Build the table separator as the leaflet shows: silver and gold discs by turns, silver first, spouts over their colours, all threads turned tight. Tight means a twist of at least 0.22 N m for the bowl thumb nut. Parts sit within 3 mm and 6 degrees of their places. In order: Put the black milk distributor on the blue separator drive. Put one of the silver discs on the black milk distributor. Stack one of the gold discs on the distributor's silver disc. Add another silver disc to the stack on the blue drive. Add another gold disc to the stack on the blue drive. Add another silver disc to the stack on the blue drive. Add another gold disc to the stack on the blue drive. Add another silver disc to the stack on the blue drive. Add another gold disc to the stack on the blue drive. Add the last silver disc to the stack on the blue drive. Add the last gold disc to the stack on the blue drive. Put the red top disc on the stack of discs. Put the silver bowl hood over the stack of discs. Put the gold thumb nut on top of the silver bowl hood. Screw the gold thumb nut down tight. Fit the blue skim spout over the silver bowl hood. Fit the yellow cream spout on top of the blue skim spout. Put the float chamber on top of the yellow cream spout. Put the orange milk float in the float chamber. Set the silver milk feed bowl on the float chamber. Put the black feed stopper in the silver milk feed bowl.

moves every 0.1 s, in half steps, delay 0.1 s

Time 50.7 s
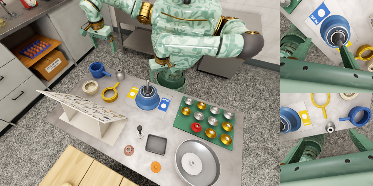C556 R446607403500600500410500543110e434561474 L523632366499600499402499478073e593570349

L592558491502494498500
L588564491
L586566491500496498500
L586566493
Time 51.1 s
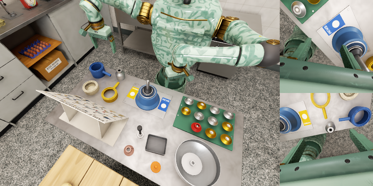C556 R446607403500600500410500543110e434561474 L541642363499600500403499475073e612577345

L584564492500496500500
L584564490500496500500
L586566491500496498500
L573562493
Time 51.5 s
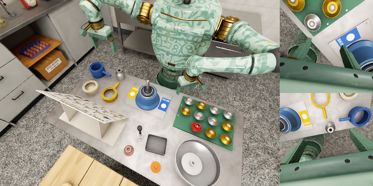C556 R446607403500600500410500543110e434561474 L561659361499600500404499472073e630585345

L553558497
L531544498
L512520500
hold
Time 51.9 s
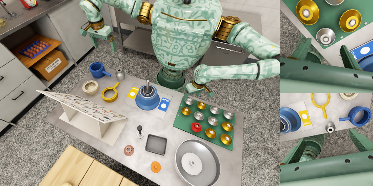C556 R446607403500600500410500543110e434561474 L574671360500600501404500471073e640591347

hold
hold
hold
L500524500
L498548500
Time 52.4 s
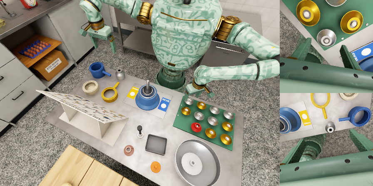C556 R446607403500600500410500543110e434561474 L574672360500600500404500471073e640591347

L500552502
L500542502
L500524502
hold
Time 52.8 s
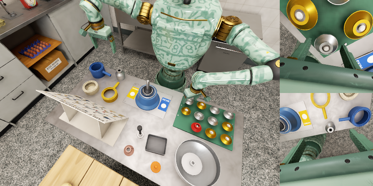C556 R446607403500600500410500543110e434561474 L574683360501600500404501471073e638597346

L502500500
hold
L500500500500500502460
L500498502500500502460
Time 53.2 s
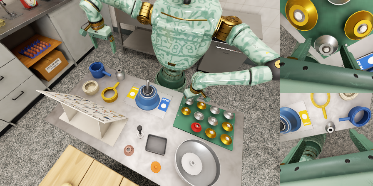C556 R446607403500600500410500543110e434561474 L574683360500600500404500471073e638598347

L502498502500500500460
L500498500500500500490
L500494500500500500490
L500470500500500500490
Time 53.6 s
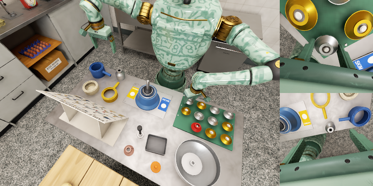C556 R446607403500600500410500543110e434561474 L574683360500600500404500471055e638598347

L496442501
L477426503
L455422506
L436428508500500498500
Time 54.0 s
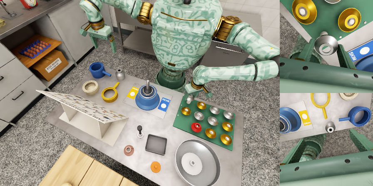C556 R446607403500600500410500543110e434561474 L570670360499600500404499471055e638592347

L426434509
L422438510
L420438510
L420438510
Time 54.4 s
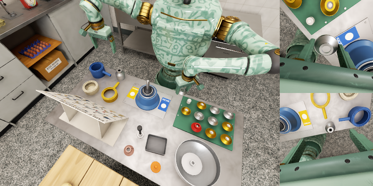C556 R446607403500600500410500543110e434561474 L554656362501600500404501471055e624584344

L422438510
L422440510
L422440510
L416446510
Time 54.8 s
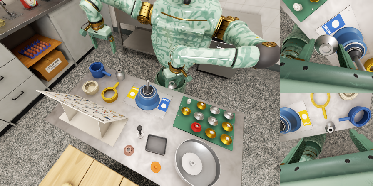C556 R446607403500600500410500543110e434561474 L537642364501600500404501471055e608577345

L414456511
L408470513
L406484510
L416496510
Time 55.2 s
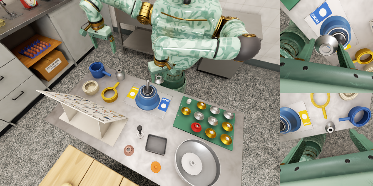C556 R446607403500600500410500543110e434561474 L520634366501600500404501471055e590572350

L435502508
L463504503
hold
hold
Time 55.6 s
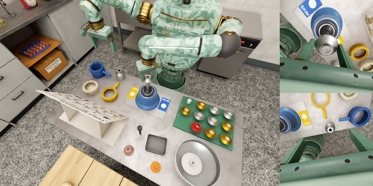C556 R446607403500600500410500543110e434561474 L505634368500600500404500471055e576573356

hold
L500522502
L500542502
L500538500
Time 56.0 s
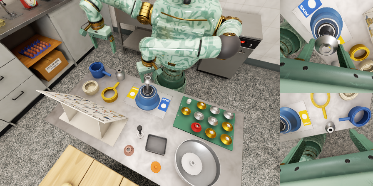C556 R446607403500600500410500543110e434561474 L505637368500600500404500471055e576574355

L502526500
L502524502
L500530500
L500550500
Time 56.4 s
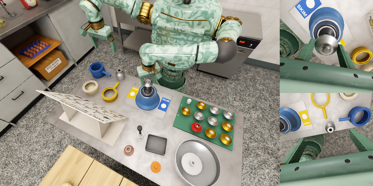C556 R446607403500600500410500543110e434561474 L505644368500600500404500471055e576578355

L500564500
L502558502
L502544502
L500522502
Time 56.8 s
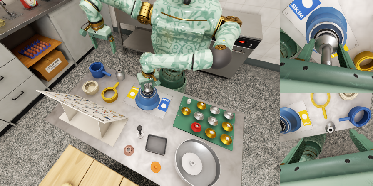C556 R446607403500600500410500543110e434561474 L505655368500600500404500471055e575585354

L500506500
hold
hold
L500500500500500500518
hold
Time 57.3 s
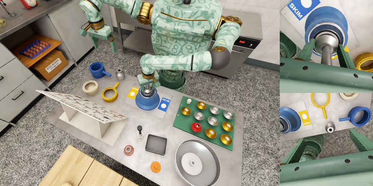C556 R446607403500600500410500543110e434561474 L505658368500600500404500471055e574587354

hold
hold
L502482500
L502452500
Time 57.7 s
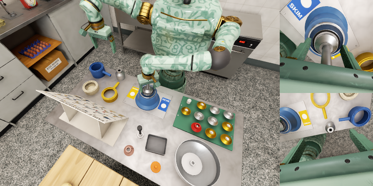C556 R446607403500600500410500543110e434561474 L505658368500600500404500471073e574587354

L500422500
L500402502
L510402497
L530414490500498500500
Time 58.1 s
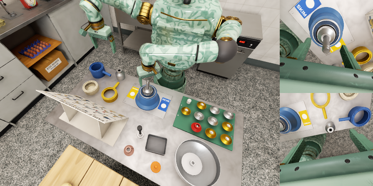C556 R446607403500600500410500543110e434561474 L505643368500600500404500471073e576578355

L553444478500496500500e557472481
L579482466500494498500
L592516459
L592534461500496500500
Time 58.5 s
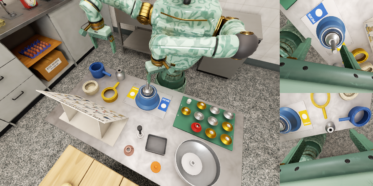C556 R446607403500600500410500543110e434561474 L518631362500600499405500468073e587571351

L587550465500494500500
L581560466500494498500
L576566469502496498500
L574570469500496498500
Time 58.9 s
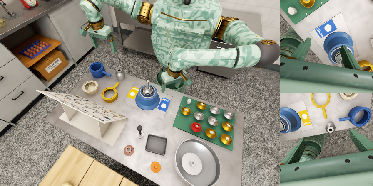C556 R446607403500600500410500543110e434561474 L535641355499600500406499465073e606576345

L574570469500496498500
L572568469500496500500
L572568469500496500500
L572568471
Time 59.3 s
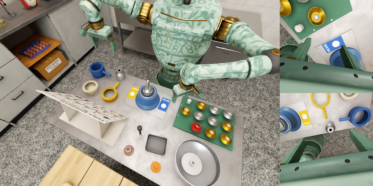C556 R446607403500600500410500543110e434561474 L551656348500600500407500462073e621584344

L564574474
L547582480
L528578489
L510566497
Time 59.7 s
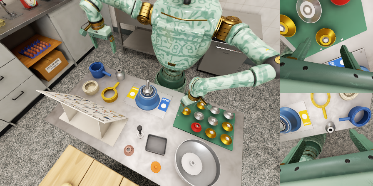C556 R446607403500600500410500543110e434561474 L565675342500600501408500462073e632593345

L502544500
hold
L500500500
L500498500
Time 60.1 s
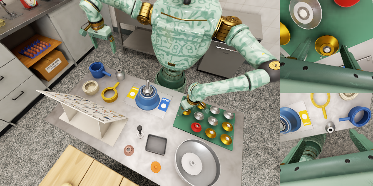C556 R446607403500600500410500543110e434561474 L565683342500600500408500462073e631598345

hold
L500500500500498500460
L500498500500498500460
L500498500500500500460
L500498502500500500490
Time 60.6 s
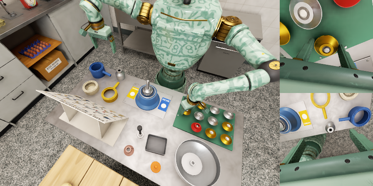C556 R446607403500600500410500543110e434561474 L565683342500600500408500461056e631598345

L500480502500500500490
L500448500500500500490
L487424506
L463416520500500500500
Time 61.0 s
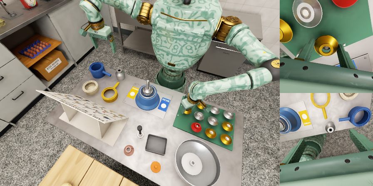C556 R446607403500600500410500543110e434561474 L565678342500600500408500461056e632595345

L440418529
L428424531
L423428533
L423430535
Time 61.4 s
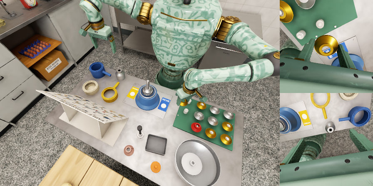C556 R446607403500600500410500543110e434561474 L554660347500600500408500461056e624587344

L423430535
L423430535
L421432536
L419438536
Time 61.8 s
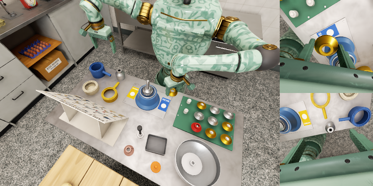C556 R446607403500600500410500543110e434561474 L539647353500600500408500461055e607578345

L415450538
L408466541
L408484541
L421498536
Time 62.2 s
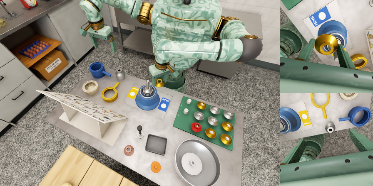C556 R446607403500600500410500543110e434561474 L518634363500600500408501461055e588573350

L447504524
L477504509
hold
hold
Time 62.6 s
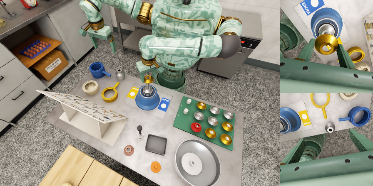C556 R446607403500600500410500543110e434561474 L505634368500600500408500461055e576573356

L502498500
hold
hold
L502498502
hold
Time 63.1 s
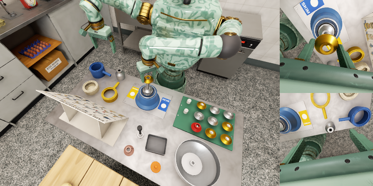C556 R446607403500600500410500543110e434561474 L505634368500600500408500461055e577573355

hold
hold
L500520500
L500538502
